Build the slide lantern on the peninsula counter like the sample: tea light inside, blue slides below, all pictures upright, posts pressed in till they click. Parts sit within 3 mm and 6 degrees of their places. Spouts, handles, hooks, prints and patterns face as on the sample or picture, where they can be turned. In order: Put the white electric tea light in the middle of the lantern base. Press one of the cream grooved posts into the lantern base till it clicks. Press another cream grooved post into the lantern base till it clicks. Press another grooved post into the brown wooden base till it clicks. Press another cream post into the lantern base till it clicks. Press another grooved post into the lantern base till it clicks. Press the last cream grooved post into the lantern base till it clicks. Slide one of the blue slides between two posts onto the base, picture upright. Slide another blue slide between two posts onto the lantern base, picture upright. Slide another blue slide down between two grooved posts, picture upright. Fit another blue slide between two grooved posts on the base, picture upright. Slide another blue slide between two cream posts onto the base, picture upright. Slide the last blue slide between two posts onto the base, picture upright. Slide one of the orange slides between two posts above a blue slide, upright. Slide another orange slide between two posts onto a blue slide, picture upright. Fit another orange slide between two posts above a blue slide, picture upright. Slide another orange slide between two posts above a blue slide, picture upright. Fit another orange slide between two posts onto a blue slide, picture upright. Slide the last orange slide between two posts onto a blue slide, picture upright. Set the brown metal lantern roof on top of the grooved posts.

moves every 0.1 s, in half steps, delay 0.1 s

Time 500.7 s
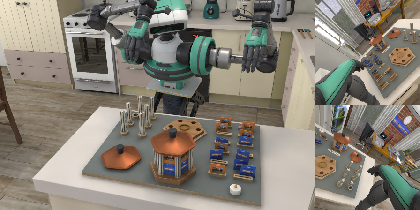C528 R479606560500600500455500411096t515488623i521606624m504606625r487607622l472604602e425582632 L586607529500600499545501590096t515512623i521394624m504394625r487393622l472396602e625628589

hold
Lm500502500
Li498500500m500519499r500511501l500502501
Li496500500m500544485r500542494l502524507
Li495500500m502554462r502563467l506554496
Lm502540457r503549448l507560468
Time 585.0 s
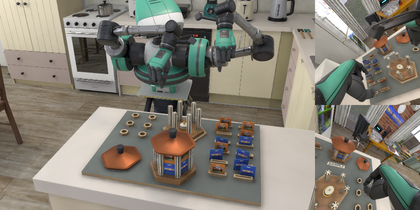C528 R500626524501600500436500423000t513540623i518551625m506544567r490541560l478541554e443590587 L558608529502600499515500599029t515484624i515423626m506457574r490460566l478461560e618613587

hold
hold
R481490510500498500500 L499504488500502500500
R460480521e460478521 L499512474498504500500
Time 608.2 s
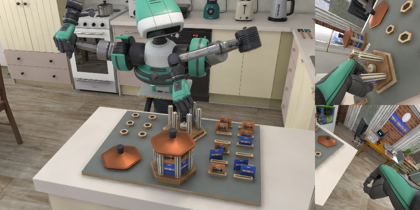C528 R399610574500600500461500408000t513540623i518551625m506544568r490541560l478540555e376616652 L526659527543590497521493598006t515469625i516439626m506457573r490458563l478460557e593596567

L500448500
Ri501498500 L500434500r500501501l501500501e504488514
L502432498e503490512
Rt501502499 L505434487500498502500
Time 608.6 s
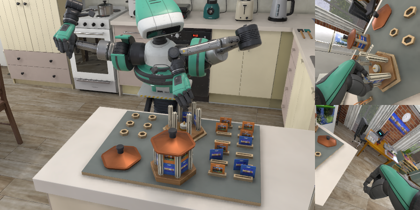C528 R399610574500600500461500408000t513540623i519551626m506544568r490541560l478540555e376616652 L526648527543590497521493598004t515467624i516439626m506457574r490458565l478460558e594594569

Ri500497499 L512444468499494508500r500501501l500501501
L525466437498488514500
L536486411496484519500r500501501
L542502396494482521500
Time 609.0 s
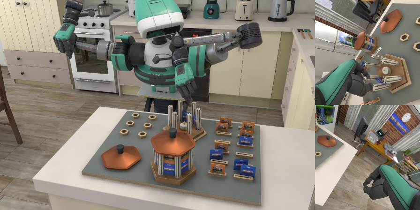C528 R399610574500600500461500408000t513540623i519550625m506544568r490541560l478540555e376616652 L528639521538592498517495598004t515467624i516439626m506457574r490459566l478461559e596594571

L544510394492482521500
L542516396490482521500e515536488
L542520396488482521500e509532487
L542524396488482521500e502526486
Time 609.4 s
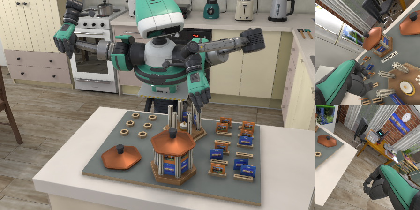C528 R399610574500600500461500408000t513540623i519550625m506544568r490541560l478540555e376616652 L537641498523597498504501600004t515467624i516439626m506457574r490460566l478461559e600601569

L543526398488482519500e500524486
L541534401488482519500
L536544411488484519500
L526556433488486517500
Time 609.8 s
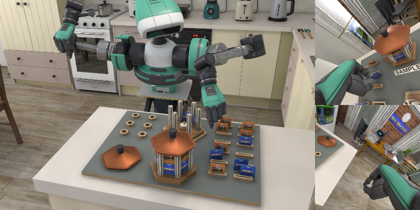C528 R399610574500600500461500408000t513540623i519550625m506544568r490541560l478540555e376616652 L545646480511599494492506599004t515467624i516439626m506457574r490460566l478461559e599605566

L517556458489488513500
L508546481
L502528496
hold
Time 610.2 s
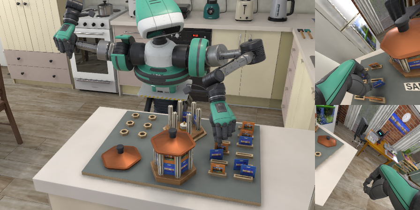C528 R399610574500600500461500408000t513540623i519550625m506544568r490541560l478540555e376616652 L549656469502599489484511598004t515467624i516439626m506457574r490460566l478461559e599609564

hold
L500500500
hold
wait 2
L500512500500502502500
